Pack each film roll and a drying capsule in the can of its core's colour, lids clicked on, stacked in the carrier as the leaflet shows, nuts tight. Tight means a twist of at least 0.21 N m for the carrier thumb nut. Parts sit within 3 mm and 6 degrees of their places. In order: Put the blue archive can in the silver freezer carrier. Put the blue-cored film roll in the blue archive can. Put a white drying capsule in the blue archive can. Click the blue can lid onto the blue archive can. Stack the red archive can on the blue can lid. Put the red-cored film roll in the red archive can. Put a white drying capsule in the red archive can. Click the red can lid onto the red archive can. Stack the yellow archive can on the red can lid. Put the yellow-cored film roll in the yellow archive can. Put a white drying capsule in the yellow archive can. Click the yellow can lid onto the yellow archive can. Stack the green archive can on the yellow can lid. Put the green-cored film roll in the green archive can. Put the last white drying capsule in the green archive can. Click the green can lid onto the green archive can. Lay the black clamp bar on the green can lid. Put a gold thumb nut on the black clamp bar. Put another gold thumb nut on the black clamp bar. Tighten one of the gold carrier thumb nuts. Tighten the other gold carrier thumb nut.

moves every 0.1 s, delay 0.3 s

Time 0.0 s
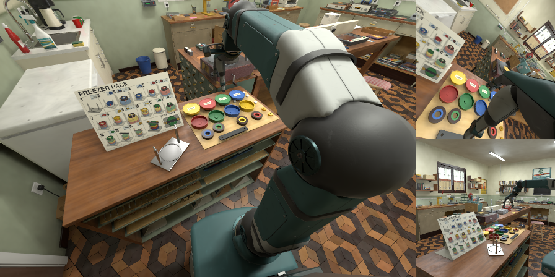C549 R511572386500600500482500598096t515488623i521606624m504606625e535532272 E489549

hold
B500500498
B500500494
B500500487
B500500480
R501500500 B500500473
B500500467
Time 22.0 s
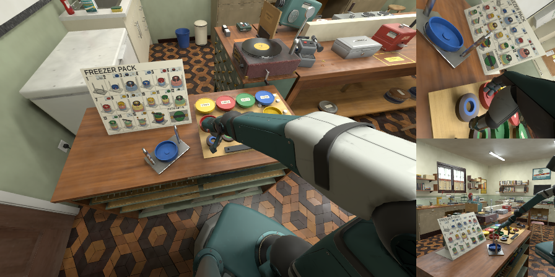C556 R505634343519597516435500576067t515506625i521588625m504588626e545531249 E530556

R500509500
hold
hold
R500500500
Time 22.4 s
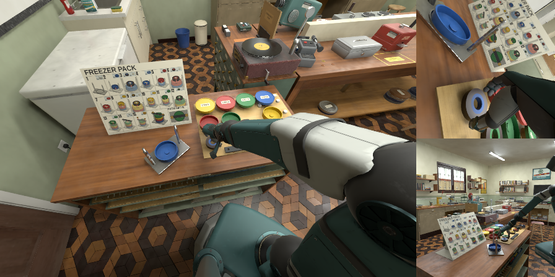C556 R505643343519597516435500576068t514505625i521588625m504588626e543532254 E530556

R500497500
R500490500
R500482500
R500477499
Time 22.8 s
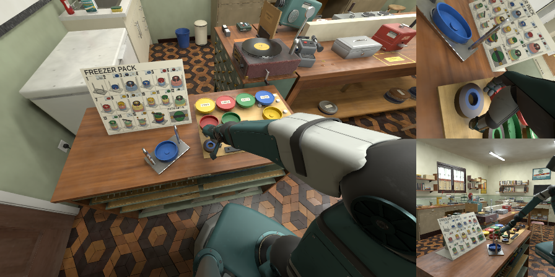C556 R505643343519597516435500576067t515506625i521588625m504588626e542532255 E530556

R500476500
R500478500
R500484500
hold
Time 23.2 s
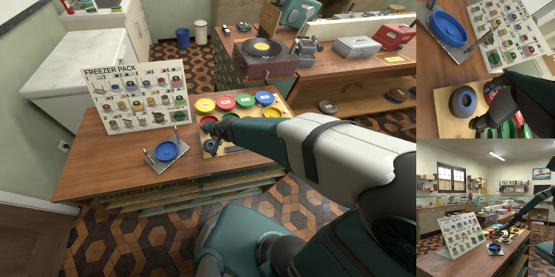C556 R505637343519597516435500576067t515506625i521588625m504588626e544531250 E530556

hold
hold
hold
hold
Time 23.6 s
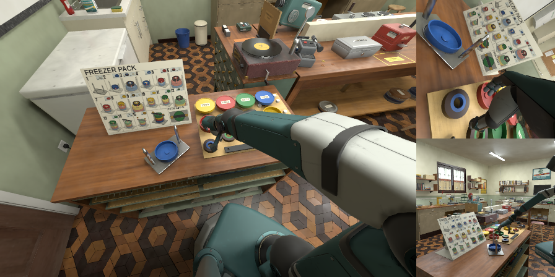C556 R505630343519597516435500576067t515506625i521588625m504588626e546530247 E530556

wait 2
R500501498499503502500t500497500i500503500m500503500
R498504496497506505500
R497506494496509507500
R496508493495511508500
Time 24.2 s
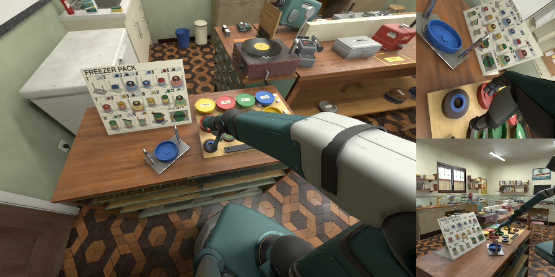C556 R505630343518597516435500576067t515506625i521588625m504588626e546530247 E530556

R496509491494513509500
R496510491494513509500
R497512493495510507500
R498516495497506504500
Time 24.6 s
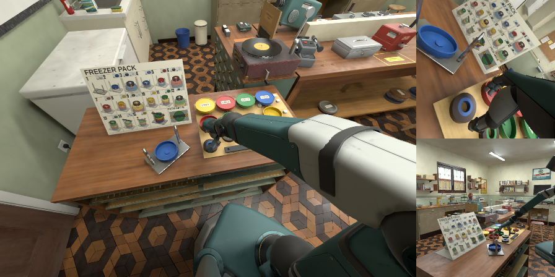C556 R503633340509599507447499585073t515503625i521591625m504591626e546530247 E530556

R499519498499503502500
R499518499
R500511499
R500503500500500500500
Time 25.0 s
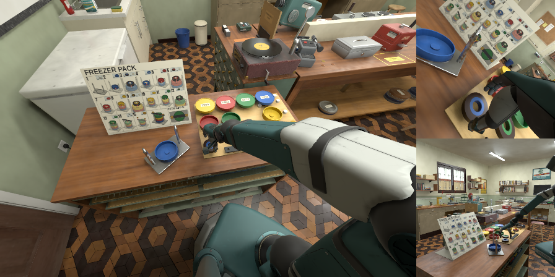C556 R502639337501600500459500591073t515503625i521591625m504591626e545531249 E530556

hold
hold
Rt501503500i500495500m500495500
hold
